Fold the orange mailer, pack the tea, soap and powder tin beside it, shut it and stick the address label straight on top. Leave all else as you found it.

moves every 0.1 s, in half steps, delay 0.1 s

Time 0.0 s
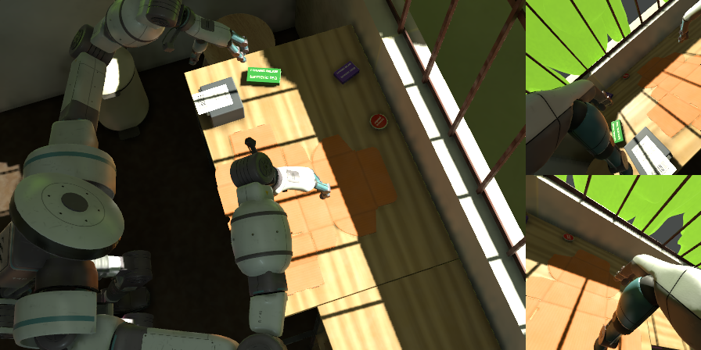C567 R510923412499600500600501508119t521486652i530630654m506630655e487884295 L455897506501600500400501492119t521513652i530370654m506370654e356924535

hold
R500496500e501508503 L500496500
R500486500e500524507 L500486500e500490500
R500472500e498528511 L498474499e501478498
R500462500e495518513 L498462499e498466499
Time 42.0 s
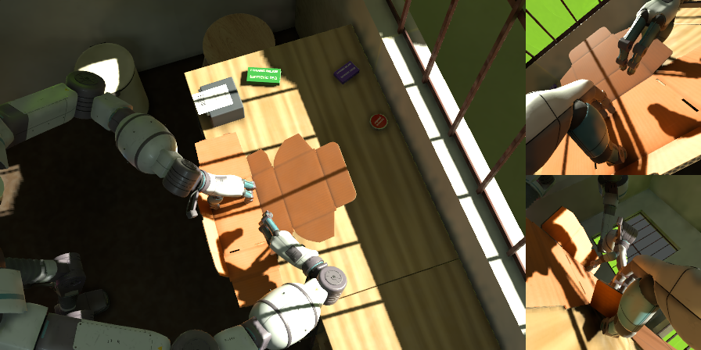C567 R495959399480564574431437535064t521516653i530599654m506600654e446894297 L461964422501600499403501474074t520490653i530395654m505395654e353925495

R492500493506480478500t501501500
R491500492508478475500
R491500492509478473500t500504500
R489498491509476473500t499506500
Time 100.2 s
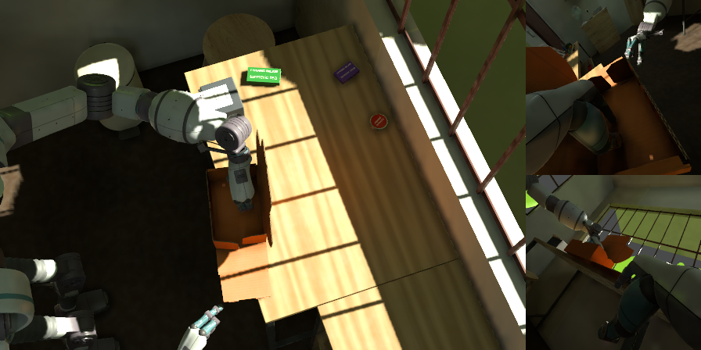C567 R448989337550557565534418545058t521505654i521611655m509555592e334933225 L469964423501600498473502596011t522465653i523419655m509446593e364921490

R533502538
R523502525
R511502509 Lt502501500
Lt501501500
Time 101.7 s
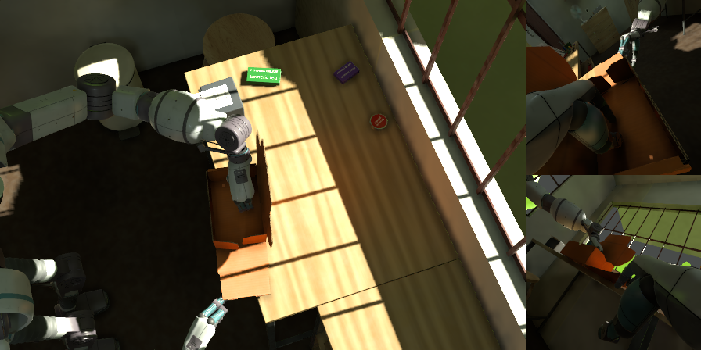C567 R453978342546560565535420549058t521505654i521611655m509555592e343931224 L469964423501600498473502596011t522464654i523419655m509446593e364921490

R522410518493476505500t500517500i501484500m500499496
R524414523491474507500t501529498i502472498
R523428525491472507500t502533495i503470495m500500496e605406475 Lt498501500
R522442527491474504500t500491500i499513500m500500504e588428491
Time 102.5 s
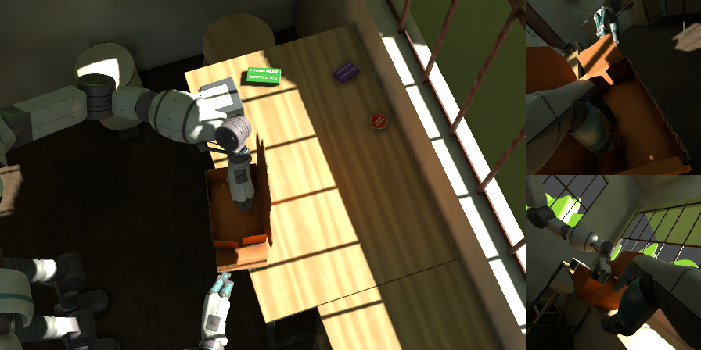C567 R459949353518570569518429568038t521519653i521601655m509554592e380898213 L469964423501600498473502596012t522465653i523419655m509446593e364921490

R525466549492474502500t500499500i500505500e564506537
R528462563489470503500i500501500e569522552
R529466573489468503500i500499500e579532567
R530470583492468502500i501503500e586528578
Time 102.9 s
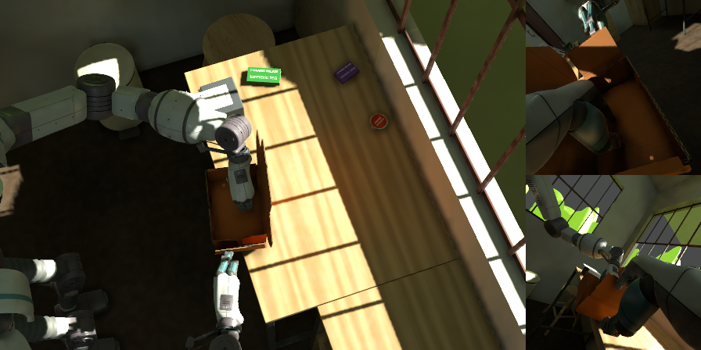C567 R463941364504574567503433574043t521517653i521607654m509555592e394899220 L469964423501600498473502596012t521465653i523419655m509446593e364921490

R524486579499474502500t500501500i501498500
R514504566506484501500i501495500
R504522553512494503500i500495500
R503524550515496502500i500495500 Li498488502
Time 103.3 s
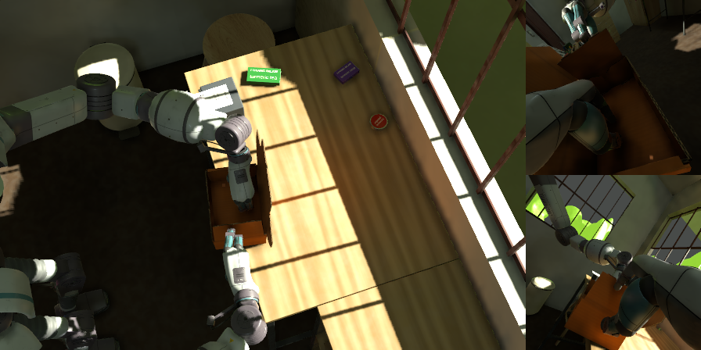C567 R466939379492574567492432573041t521517653i522603654m509555592e408906236 L469964423501600498473502596012t521465653i523419655m509446593e364921490

R503524546t500504500i500495500 Lt498501500
R504524541498498499500i500495500 Lt498501499
R502520529483500497500i500495500
R502518517470500496500t500502500
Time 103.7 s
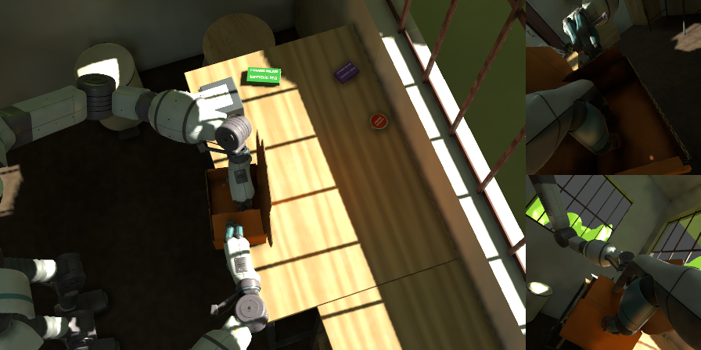C567 R465943388491571569490430571035t522521653i522597654m509555592e410914244 L469964423501600498473502596012t520465653i523419655m509446593e364921490

R504510505471502497500t500512499i501487499m500500497 Lt501500501i498487502
R504508500t502521496i503478496m500499496 Lt502499501
R503506499496500500500t502523495i503476495
Rt500491501i499507501m500500502
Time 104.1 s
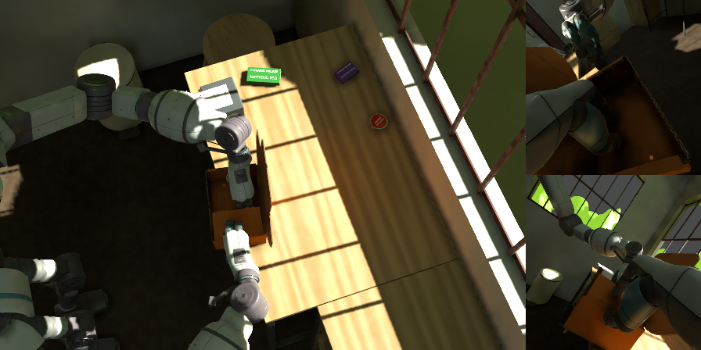C567 R465945389492581558490441580014t522535652i523583653m509554589e416906244 L469964423501600498473502596012t520465653i523419655m509446593e364921490

Rt499483502i497518503
Rt498479503i496523504 Lt502499500
Rt499492501i498514501m500500502
Rt500499500i499508500 Lt503499500
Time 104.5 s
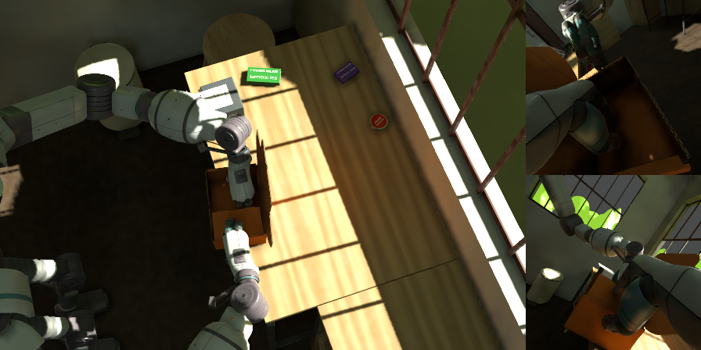C567 R465945389492581558489442580036t521520653i521598655m509554592e416906244 L469964423501600498473502596012t520465653i523419655m509446593e364921490

Rt500503500i499503500
Ri500499500
Ri500497500
Ri500496500 Lt502499500
Ri500495500
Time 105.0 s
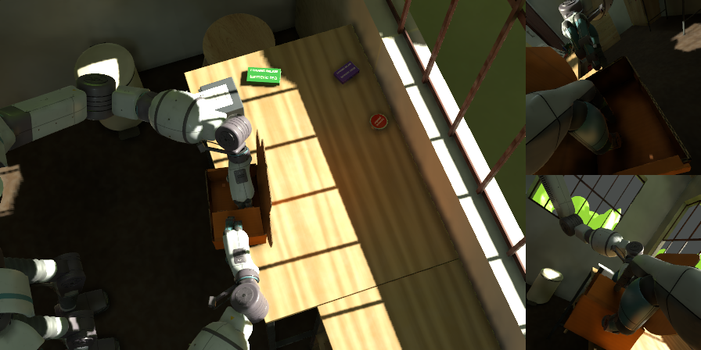C567 R465945389492581558489441580036t521522653i520601655m509554593e416906244 L469964423501600498473502596012t521465653i523419655m509446593e364921490

Rt500499500i500498500
R505508503491500499500t501503500i501498500
R505512507479500497500t501504500i501495500
R506514510470502496500t500504500i501493500
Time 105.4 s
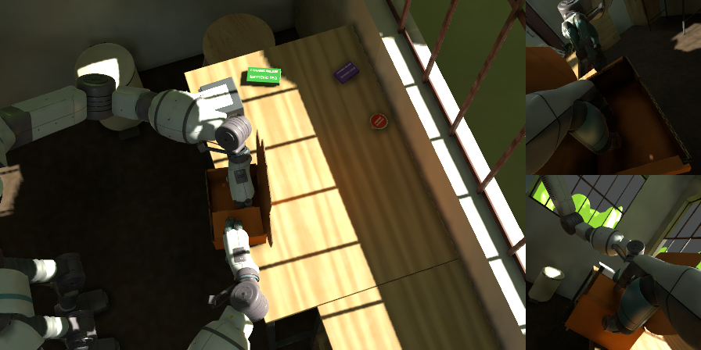C567 R465946389493583555489445583034t521523653i521600655m509554593e417905244 L469964423501600498473502596012t522465653i523419655m509446593e364921490

R504518509467502497500t500503500
R504520509464500498500t500508499i501491499m500500499
R503522511463500497500t501520495i502480496m500500496
R505520507465500496500t501524494i503476495 Lt501499499i498488501
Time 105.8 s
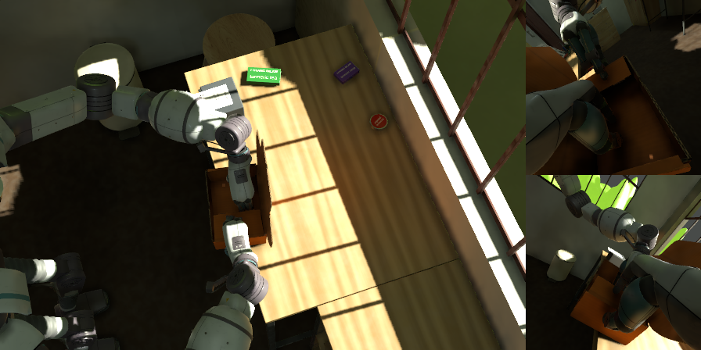C567 R465949391495594533488466593024t522529653i522593655m509554592e425895248 L469964423501600498473502596012t522464653i523419655m509446593e364921490

R504520505473500496500t502527492i504473493m500500496
R503518502474500497500t502520494i503483495m500500496
R502520504471500497500t502522494i503484496m500500496 Lt500499500
R503522506469500498500t502520495i503485496m500500496
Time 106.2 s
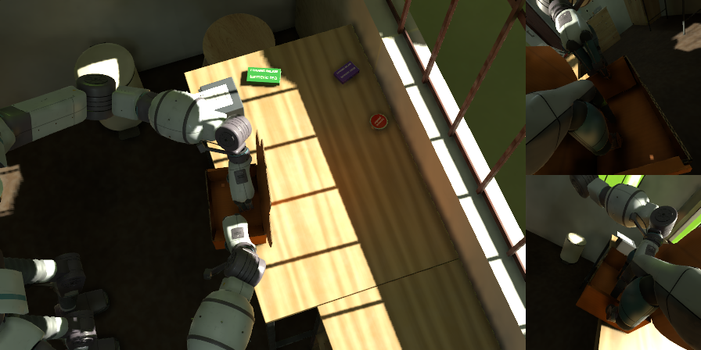C567 R466952390498599513488487598002t523543649i524577652m509554587e432888253 L469964423501600498473502596011t522464653i523419654m509446593e364921490

R502526508467500497500t501514497i501490497m500500496 L498532499
R503528506468500495500t500508499i500495499m500500496 Li498488503
R502532504473500498500t499503499i499500500m500500496 L498534499t499500501
R503534502479500500500t499501500i499505502m500500497
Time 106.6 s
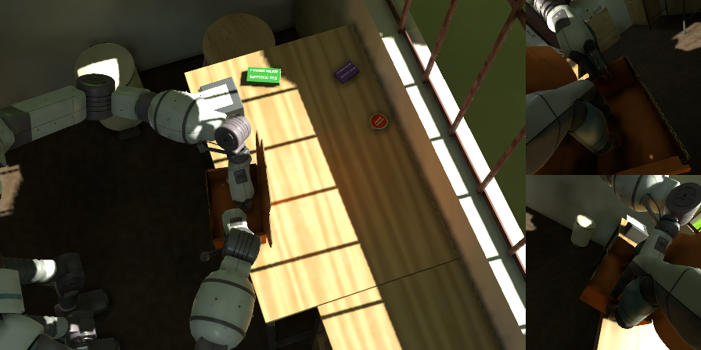C567 R466953390502600491488509599001t523542651i524574651m509554582e438882262 L469964423501600498473502596011t522464653i523419655m509446593e364921490

R504530500487498499500t500499500i499506502m500501497 Lt499501500
R504520498493498500500t501507498i501494499m500501500
Rt502518494i503480494m500501501 Li498489502
Rt502523492i504474491 L498534499t499501500
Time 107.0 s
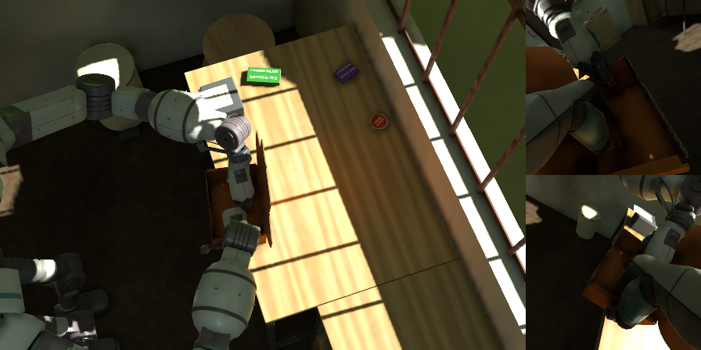C567 R466957390502599483488517598006t522542651i523581653m509555579e441882267 L469964423501600498473502596011t522464653i523419655m509446593e364921490

Rt503524491i505472490m500500499
R503510495
Rt502524491
hold
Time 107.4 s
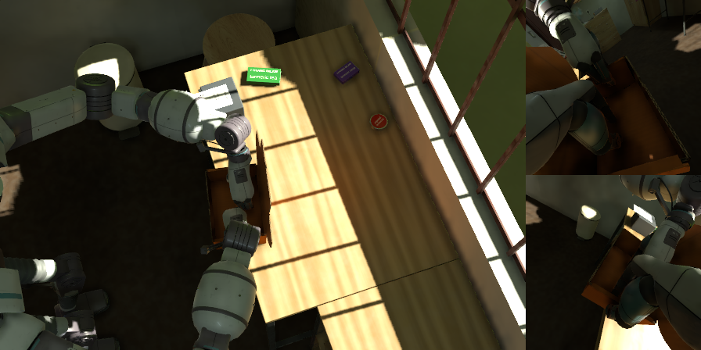C567 R466957390502599483488517598004t523543651i524579653m509555579e441882267 L469964423501600497473503596012t521465653i523419655m509446593e363921490

R503510495 Li498489501
hold
R501510494
R502510492
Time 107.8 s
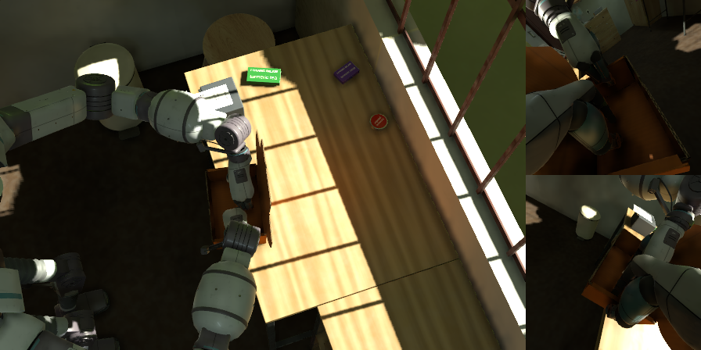C567 R466957390502599484488517598003t522544651i524579653m509555579e441882267 L469964423501600498473502596012t521465653i523419655m509446593e363921490

hold
Lt501500500
Rt502521492i504475490
R501508498t502520493m500501500
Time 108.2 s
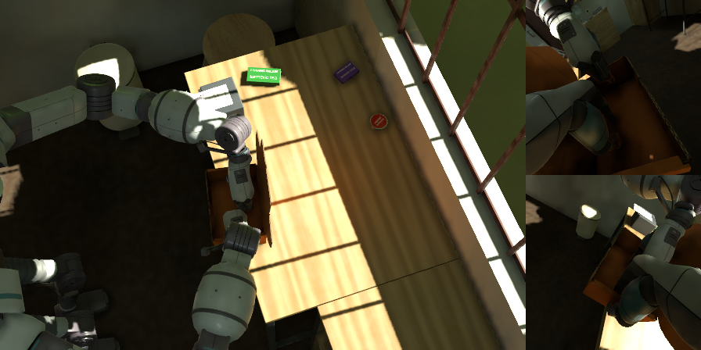C567 R466957389502599483488517598000t523548650i524573652m509555579e441882266 L469964423501600498473502596012t521465653i523419655m509446593e364921490

Ri504478491
Ri504477491
Rt502521492
L498532499
R503510499505500503500
R501510498512500503500 Lt501499501
R501510498519498504500e482512471
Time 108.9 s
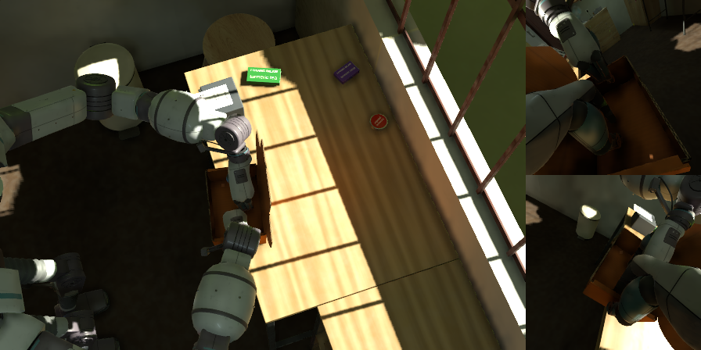C567 R466957389502599484488516598000t522549651i524573652m509556579e440882265 L469964423501600498473502596012t521465653i523419655m509446593e364921490

R503512499521498503500t502522492i504475490e480514470
R502516501519500504500 Li499490502
R502522501512500503500 Lt501500500
R502530501
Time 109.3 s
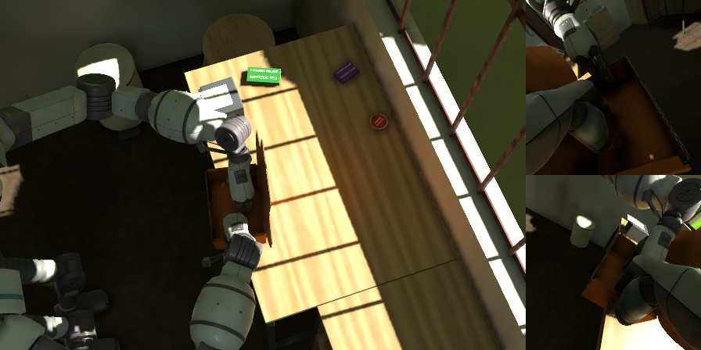C567 R466957388501600497488503599000t522549651i524572653m509556579e437884260 L469964423501600499473501596012t521464654i523419655m509446593e364921490

R502538501503498502500t503525490i504478491 Li499490502
R502544501501498503500
R501550498 L499534497i499491502
R501554498
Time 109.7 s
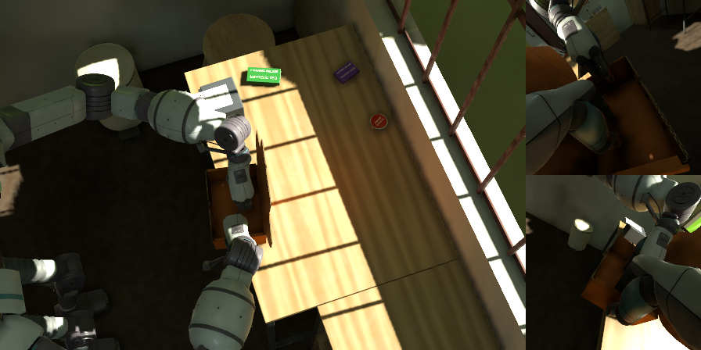C567 R466958389501600500488500599000t522547651i525570652m509557578e436885259 L468964423501600499473502596011t521464654i523419655m509446593e364921490

L499536497t501500499
hold
Lt501500499
hold
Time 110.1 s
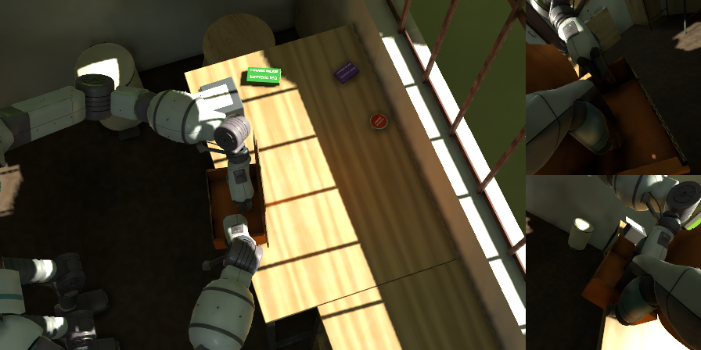C567 R466958389502600500488500599000t522547652i525570652m509557577e436886259 L469964423502600498473502596011t522464653i523420655m509446593e364921490

R501544498 L505532503506504497500
R501536498 L515524506509510484500t500500501
R500528500 L525518512510514476500i498489501
R500520500 L532512516510514471500
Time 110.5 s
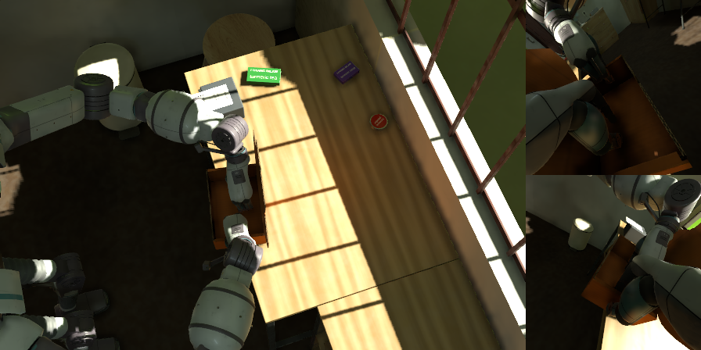C567 R466958389501600500488500599000t522547652i525570652m509557577e436886259 L470964424510600500477502597012t522465653i524418656m509446593e362921491

R499512502 L532506516509512468500i498493500
R499504502 L530500515509512468500i499498500
R509500505501498503500 L527498513507506476500i500502500
R523500509502494501500 L525498512504498489500i501506500
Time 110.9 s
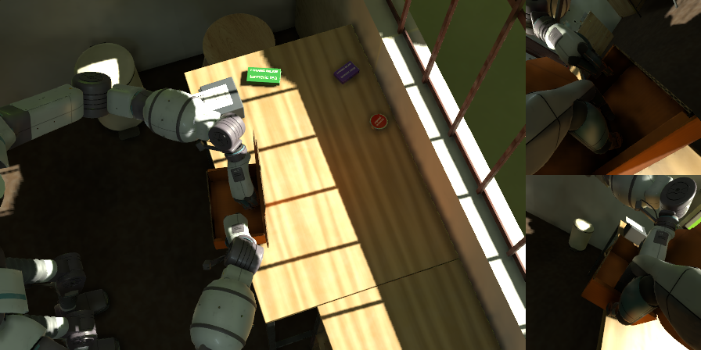C567 R466958389500600500488501599000t522547652i525571652m509556578e436886259 L477963427531595504486501599016t522465654i522410656m509446593e360922493

R532502509502492501500 L525500512502494497500i501508499
R534502509500490500500 L525502512500492500500
R534502509500490500500 L523502511500490500500
R536502510500492500500 L522504510500490500500i500502500
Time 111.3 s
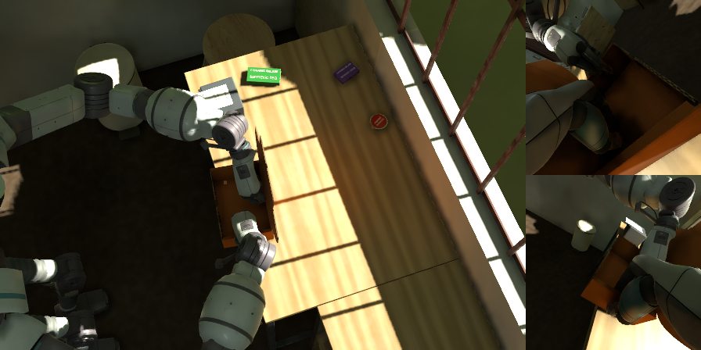C567 R473957391500600500481500598000t522547652i525571653m509556579e438886263 L482963430533594506482500598012t522465654i523418655m509446593e361921492

R534502509499492502500 L523502509500492500500i500501500
R534502509500492500500e513498529 L524502510500492500500
R533502510500492500500e513498529 L523502511501492498500
R534502509500490500500e512500530 L523504511501492498500
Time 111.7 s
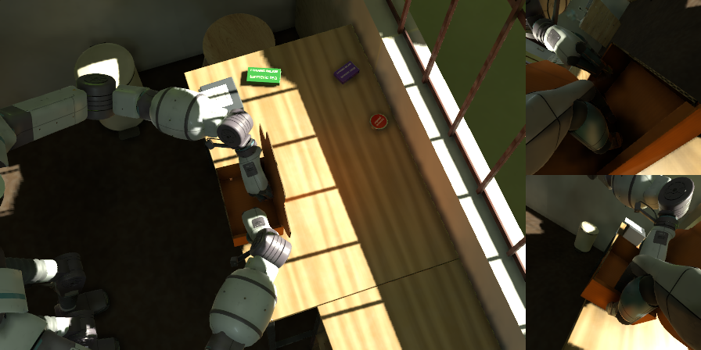C567 R481957393500600500476500597000t522547652i525571653m509556579e440887269 L488963432533594508476500597012t522464654i523419655m509446593e363921490

R524502507 L518504508500492500500
R510502503 Lt499500500
L500502500
hold
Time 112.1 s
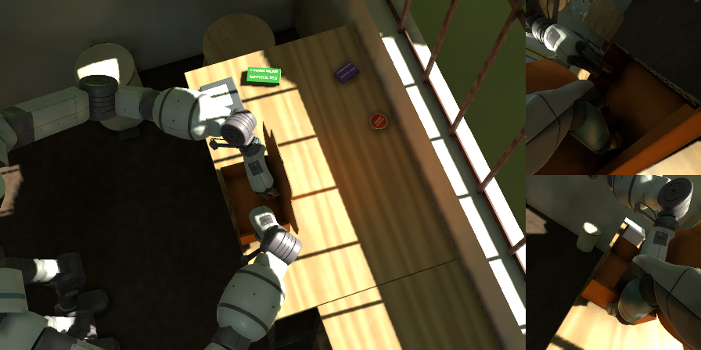C567 R485958394500600500472500596000t522547652i525571653m509556579e442887273 L491963434532594509472500596011t522464654i523419655m509446593e365921489

R500502500
hold
hold
L497500501
R498502499
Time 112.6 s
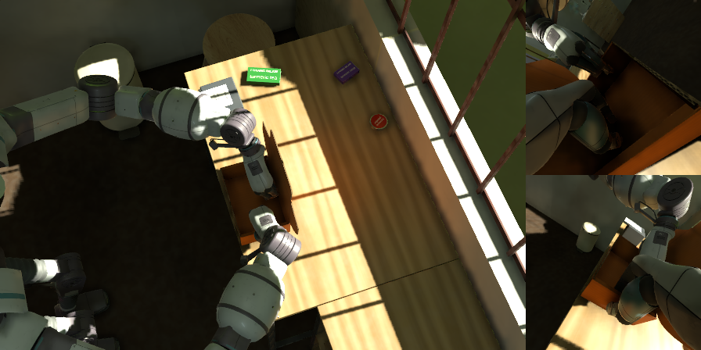C567 R485958394500600500472500596000t522547652i525571653m509556579e442887273 L490963434533594509472500596011t521464654i523419655m509446593e365921489

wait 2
Rt503524490i504479491
R500500500t501512496i502490496
Rt500499500i500500501
Ri500501500
hold
